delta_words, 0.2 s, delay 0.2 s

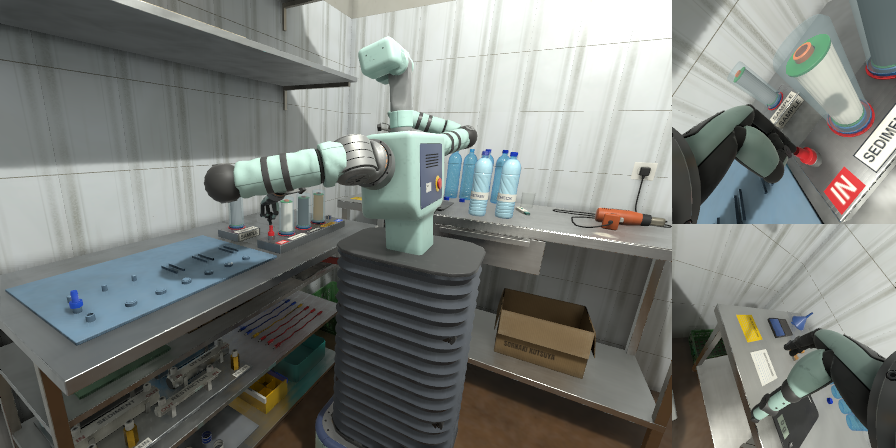R 247 80 1521, 0 100 1, 2 -1 100, 81, tips 13 -10 103, 18 89 104, 3 90 105. L -224 298 1092, -1 100 2, 75 2 -67, 0, tips 17 -37 67, 15 -37 103, 5 -37 63. Base. Camera 393, 1 26 97, 100 -3 0

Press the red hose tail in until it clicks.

R left 1 up 1 L right 2 down 8 near 3 tipnear 1 tipright 1 open 1t501499501i499495502m500500500 B500500500
